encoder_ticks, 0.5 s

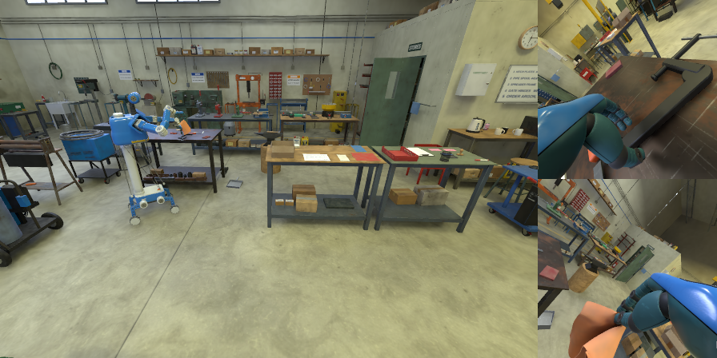R joints 46 69 -8 128 55 -86 47, 558 -241 459, 40 4 -91, 91 8 40, 0, tips 19 38 125, 22 52 126, 8 48 124. L joints 52 63 -54 50 116 -56 -60, 666 437 118, 0 0 -100, -73 68 0, 45, tips 15 -17 124, 21 -77 125, 4 -77 125. Torso joints 670. Base. Camera -59 -3141 988, 48 76 -43, 84 -54 0
2573,2838,1954,3500,2676,1075,2577,0,19,38,125,22,52,126,8,48,124,2635,2761,1429,2622,3363,1407,1367,45,15,-17,124,21,-77,125,4,-77,125,670,0,0,2048

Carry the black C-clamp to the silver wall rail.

2572,2838,1954,3501,2676,1075,2578,0,19,74,107,18,28,114,5,39,119,2639,2750,1401,2602,3389,1421,1344,46,16,-16,124,21,-77,125,4,-77,125,671,0,0,2048
